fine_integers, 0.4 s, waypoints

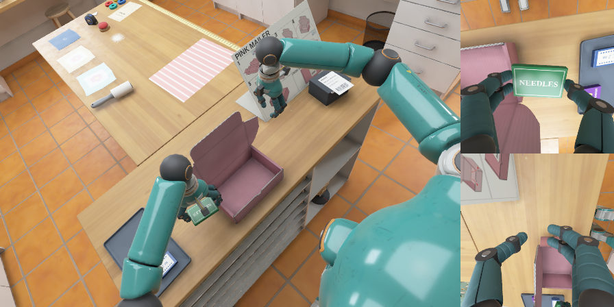R 574 -202 1025, 9 -2 -100, -100 -1 -9, 32, tips 0 -25 145, 12 25 147, -12 24 147. L 493 181 969, 0 1 -100, 17 99 1, 80, tips 0 51 146, 12 -46 147, -12 -46 147. Base. Camera 126 224 1697, 51 -26 -82, -66 -73 -18
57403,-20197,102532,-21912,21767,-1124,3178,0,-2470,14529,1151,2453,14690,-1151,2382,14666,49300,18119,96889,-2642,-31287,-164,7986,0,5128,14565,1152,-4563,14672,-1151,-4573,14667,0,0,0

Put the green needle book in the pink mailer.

57398,-20188,102474,-21911,21763,-1116,3210,0,-2480,14526,1151,2505,14699,-1152,2424,14677,50084,2647,95581,41,-31357,-78,6491,0,3542,14540,1152,-3344,14637,-1151,-3449,14639,-4,-1,3
